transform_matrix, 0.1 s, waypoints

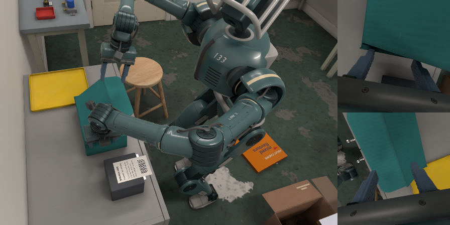R 466 -39 223, 24 11 -96, 97 -9 23, 62. L 541 123 85, 1 -26 -96, -100 -2 0, 70. Base. Camera 590 692 906, -29 -59 -76, -94 33 11
right matrix: 0.061 0.968 0.241 0.466 0.989 -0.091 0.113 -0.039 0.131 0.232 -0.964 0.223; gripper: 0.062
left matrix: 0.015 -1.000 0.008 0.541 -0.965 -0.016 -0.263 0.123 0.263 -0.004 -0.965 0.085; gripper: 0.070
base: 0.000 0.000 0.000

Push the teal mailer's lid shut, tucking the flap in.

right matrix: -0.010 0.940 0.342 0.468 1.000 0.006 0.013 -0.017 0.010 0.342 -0.940 0.210
left matrix: 0.021 -1.000 0.007 0.541 -0.969 -0.022 -0.248 0.124 0.248 -0.001 -0.969 0.074
